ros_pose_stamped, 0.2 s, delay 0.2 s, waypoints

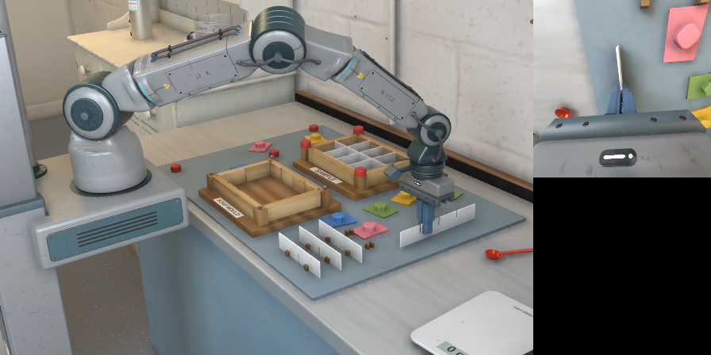R 605 -339 34, 1 0 -100, -3 100 0, 2. Base. Camera -344 -1343 742, 46 80 -39, 85 -52 -5
pose: {position: {x: 0.6047, y: -0.3393, z: 0.0341}, orientation: {x: -0.013, y: 1.000, z: -0.001, w: 0.003}}
gripper: {position: 0.0020}
base: {forward: 0.0000, left: 0.0000, turn_left: 0.000}

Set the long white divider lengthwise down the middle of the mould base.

pose: {position: {x: 0.6045, y: -0.3383, z: 0.0479}, orientation: {x: -0.012, y: 1.000, z: -0.003, w: 0.003}}
gripper: {position: 0.0000}
base: {forward: 0.0000, left: 0.0000, turn_left: -0.001}
